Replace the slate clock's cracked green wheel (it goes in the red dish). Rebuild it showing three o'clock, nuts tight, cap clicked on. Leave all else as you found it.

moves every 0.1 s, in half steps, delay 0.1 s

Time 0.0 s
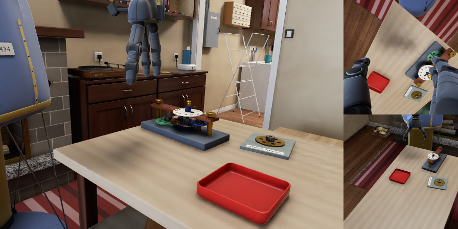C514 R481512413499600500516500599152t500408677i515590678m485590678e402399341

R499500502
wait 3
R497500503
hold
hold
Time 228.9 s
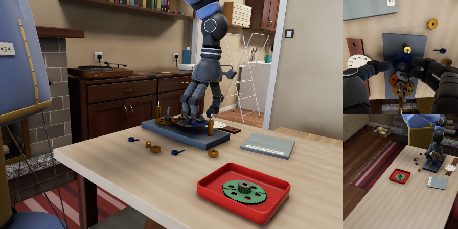C514 R524546443494600498433494426050t500463660i515536662m485536662e450427377

R497444503
R500450513
R501468528501500498500
R503490552
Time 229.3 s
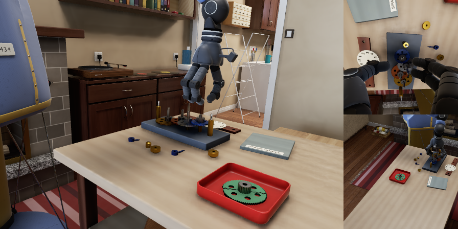C514 R524535445494600498433494426050t500463660i515536662m485536662e447420379

R506508579501500498500
R508522598499502496500
R508534603500502494500
R506542602e533528563
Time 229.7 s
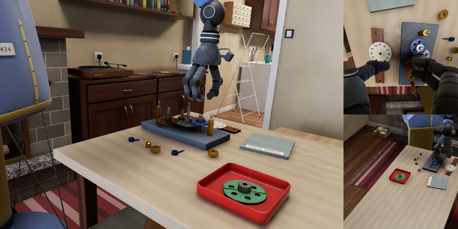C514 R526537463496600498432496426050t500463660i515536662m485536662e452421389

R506548596503502497500e531530562
R505554589504502495500
R503560575
R503554556501500496500
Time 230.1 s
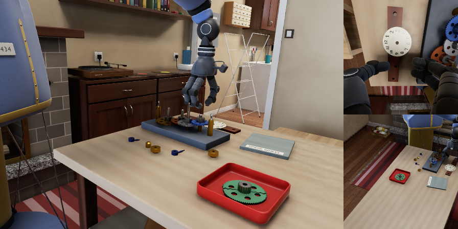C514 R528547481498600499432498427050t500463660i515536662m485536662e459429402

R501544532
R499530515
hold
hold
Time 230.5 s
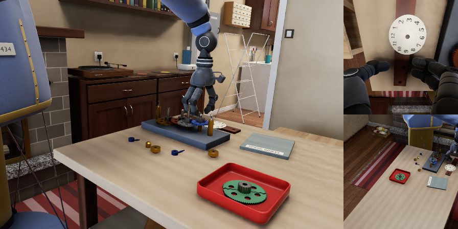C514 R529557489500600500432499427050t500463660i515536662m485536662e463435408

hold
hold
R497512501
R497522501
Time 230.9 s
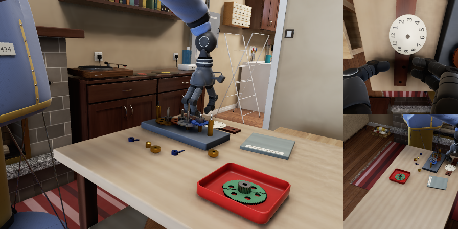C514 R529557489500600500432500427050t500463660i515536662m485536662e463435408

R497528501
R497530501
R497524501
R500516500
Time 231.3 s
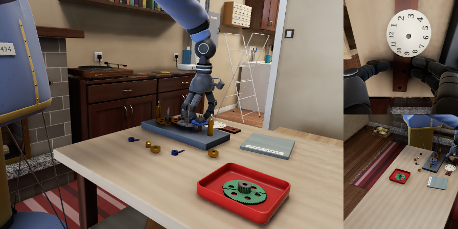C514 R528563489500600500432500427050t500463660i515536662m485536662e464439408

hold
R499506502
hold
Rm500500501
Rt500504499i500496499m500495499
Rt500505499i500495499
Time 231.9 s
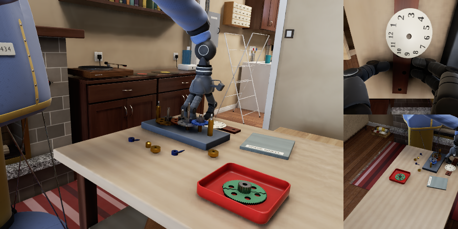C514 R528564489500600500432500427050t500463660i515535661m485536661e465440408

R497506501501502498500m500495499
Rt500504499i500495500m500495500
Rt500506499i500495500m500495500
Rt500502500i500495500m500495500
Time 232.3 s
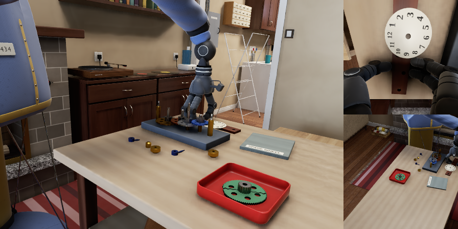C514 R528564489500600500431500428041t500468659i515531660m485531660e465440408

Rt500504498i500497499m500497499
R499504502t500509496i500493497m500493497
R499502502t500514494i500490496m500490496
R499496502t500512494i500491496m500491496
R497486501t500512495i500490497m500490497
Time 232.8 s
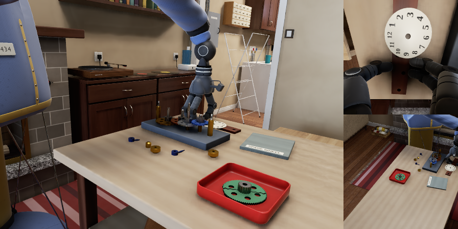C514 R529564489500600500431500428035t500471658i515529660m485529659e465440408

R497474501t500512495i500490497
R497464501t500513495m500490497
R493448495t500514494i500489496m500489496
R486434486
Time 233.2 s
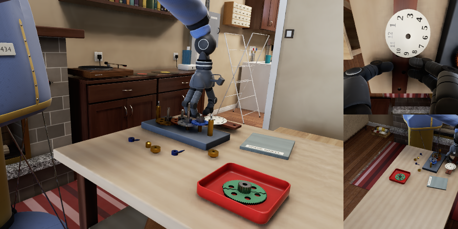C514 R528558489500600500431500428034t500472659i515528660m485528660e464437407

R474430472500498500500e472446471
R462432457
R453440447
R449450441499498502500
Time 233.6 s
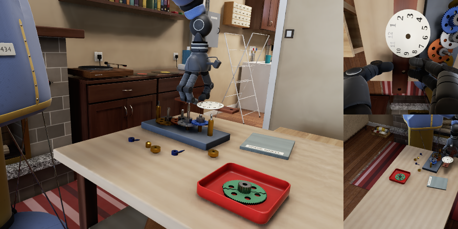C514 R522542481501600500432501427034t500472659i515528660m485528660e457426399

R446458438
R444464436
R447474439
R453484447497498501500
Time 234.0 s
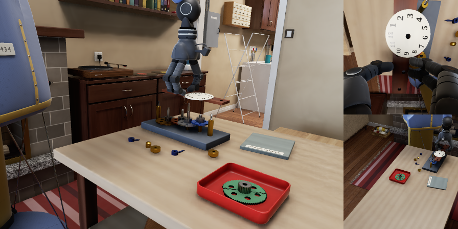C514 R510533466501600501432501427034t500472659i515528660m485528660e448419382

R467498463e477488464
R478506477e487494478
R490506492499500502500e495500490
Re499500497
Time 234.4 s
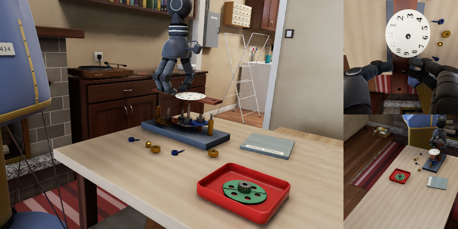C514 R504532459501600500433501426034t500472659i515528660m485528660e443417373

R497500501
hold
hold
hold
R497506503495500502500
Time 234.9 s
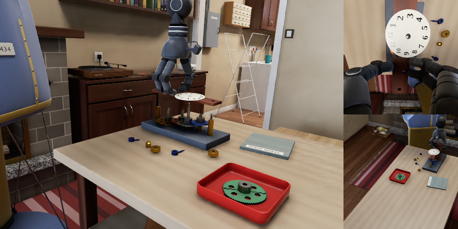C514 R503533459500600500433500426034t500472659i515528660m485528660e443417372

R497514503490498503500
R499516504493498502500
R497516503
R497518501
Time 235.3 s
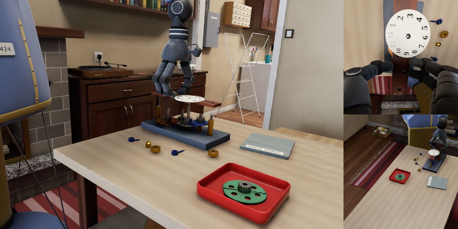C514 R503535459498600496434496425034t500472659i515528660m485528660e444417376

R497520501
R499520502
R499520502
R499520502
